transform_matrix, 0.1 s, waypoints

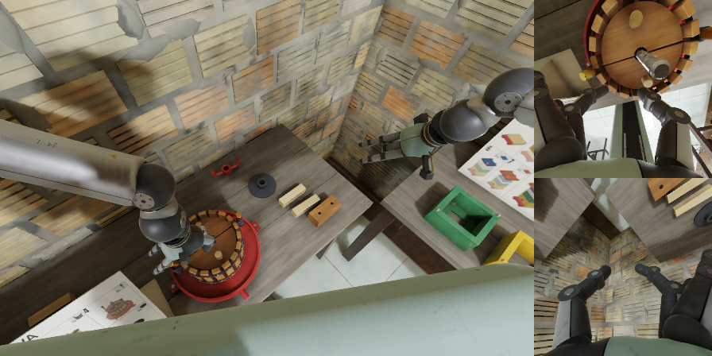R 503 -436 329, 42 -3 -91, 8 100 0, 34, tips 0 -27 145, 23 103 129, 0 25 146, -23 98 133. L 339 148 224, 6 2 -100, 16 -99 -1, 42, tips 0 31 145, 23 -102 129, 0 -29 147, -23 -96 135. Base. Camera 124 -13 870, 54 -8 -84, -15 -99 0
right matrix: -0.906 0.080 0.416 0.503 0.073 0.997 -0.034 -0.436 -0.418 -0.001 -0.909 0.329; gripper: 0.034; thumb: 0.000 -0.027 0.145; index: 0.023 0.103 0.129; middle: 0.000 0.025 0.146; ring: -0.023 0.098 0.133
left matrix: 0.986 0.156 0.056 0.339 0.155 -0.988 0.016 0.148 0.057 -0.007 -0.998 0.224; gripper: 0.042; thumb: 0.000 0.031 0.145; index: 0.023 -0.102 0.129; middle: 0.000 -0.029 0.147; ring: -0.023 -0.096 0.135
base: 0.000 0.000 0.000

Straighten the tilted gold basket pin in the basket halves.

right matrix: -0.905 0.081 0.417 0.503 0.073 0.997 -0.035 -0.436 -0.418 -0.001 -0.908 0.329; gripper: 0.035; ring: -0.023 0.103 0.129
left matrix: 0.997 0.029 0.072 0.338 0.031 -0.999 -0.037 0.161 0.071 0.039 -0.997 0.224; gripper: 0.043; thumb: 0.000 0.030 0.145; index: 0.023 -0.103 0.129; ring: -0.023 -0.100 0.131
